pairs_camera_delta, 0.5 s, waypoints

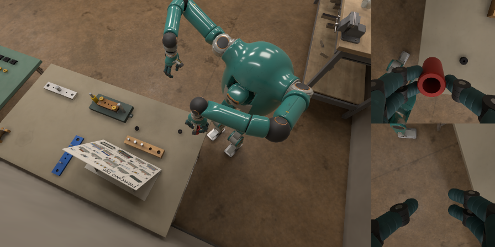R -72 -307 1135, 2 40 92, -66 69 -29, 38, tips 0 -28 146, 12 27 147, -12 27 147. L 56 23 975, 2 40 92, -96 -24 12, 25, tips 0 21 145, 12 -21 147, -12 -21 146. Base. Camera 1983, -2 -40 -92

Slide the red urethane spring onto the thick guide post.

R: position x=+0 y=+0 z=+0 grip=+1 thumb thumb_x=+0 thumb_y=+0 thumb_z=+0 index index_x=+0 index_y=+0 index_z=+0 middle middle_x=+0 middle_y=+0 middle_z=+0 | L: position x=+0 y=+1 z=+0 grip=-14 thumb thumb_x=+0 thumb_y=-10 thumb_z=-3 index index_x=+0 index_y=+8 index_z=-2 middle middle_x=+0 middle_y=+8 middle_z=-2 | base forward=-5 left=-55 turn_left=+3.6
